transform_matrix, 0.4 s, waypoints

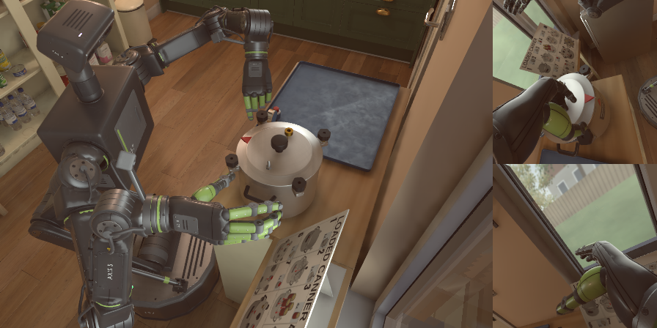R 476 -341 412, 69 68 -25, 72 -66 20, 96, tips 15 -12 123, 21 106 124, 4 106 125, -13 107 122, -28 104 102. L 434 59 246, -1 0 -100, -7 100 0, 28, tips 15 -17 124, 15 -76 125, 6 -44 74, -10 -40 66, -21 -39 59. Base. Camera 525 -684 898, -10 64 -77, 99 10 -4
right matrix: 0.026 0.722 0.691 0.476 0.317 -0.662 0.680 -0.341 0.948 0.201 -0.246 0.412; gripper: 0.096; thumb: 0.015 -0.012 0.123; index: 0.021 0.106 0.124; middle: 0.004 0.106 0.125; ring: -0.013 0.107 0.122; little: -0.028 0.104 0.102
left matrix: -0.998 -0.066 -0.007 0.434 -0.066 0.998 -0.001 0.059 0.007 0.000 -1.000 0.246; gripper: 0.028; thumb: 0.015 -0.017 0.124; index: 0.015 -0.076 0.125; middle: 0.006 -0.044 0.074; ring: -0.010 -0.040 0.066; little: -0.021 -0.039 0.059
base: 0.000 0.000 0.000

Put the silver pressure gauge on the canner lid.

right matrix: 0.027 0.722 0.692 0.476 0.317 -0.662 0.679 -0.341 0.948 0.201 -0.246 0.412
left matrix: -0.871 -0.492 -0.003 0.456 -0.492 0.871 0.000 0.131 0.002 0.002 -1.000 0.237; gripper: 0.027; ring: -0.010 -0.041 0.066; little: -0.021 -0.039 0.060
